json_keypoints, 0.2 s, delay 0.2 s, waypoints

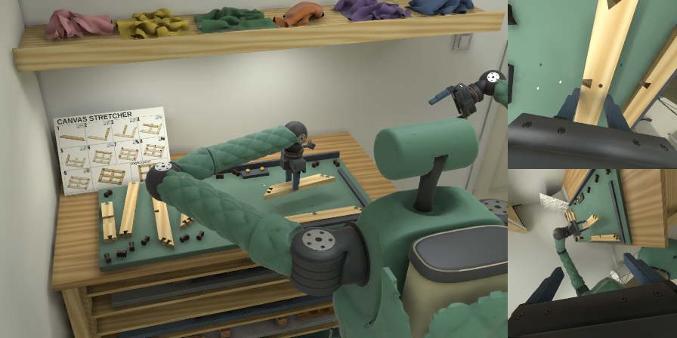R 631 -420 360, 3 86 -50, -10 -50 -86, 110. L 705 84 106, 0 0 -100, -99 -16 0, 44. Base. Camera -743 615 1168, 81 -22 -55, -25 -97 0
{"right": {"points": [626.8, -523.4, 420.8, 637.5, -387.4, 416.3, 624.1, -452.2, 304.4]}, "left": {"points": [705.0, 83.9, 225.6, 672.9, 78.7, 105.7, 736.1, 89.2, 105.5]}, "base": [0.0, 0.0, 0.000]}

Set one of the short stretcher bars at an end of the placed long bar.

{"right": {"points": [626.8, -523.2, 420.8, 637.5, -387.2, 416.4, 624.1, -451.9, 304.4]}, "left": {"points": [699.6, 41.5, 225.6, 676.0, 29.5, 105.6, 723.6, 53.4, 105.6]}, "base": [0.0, 0.0, 0.001]}
